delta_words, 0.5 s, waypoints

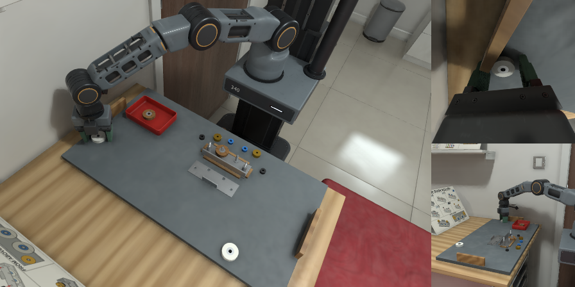R -276 694 546, -1 100 0, 99 1 13, 57. Camera 726, 9 78 62, 99 -12 0

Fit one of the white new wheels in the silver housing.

R up 2 close 56
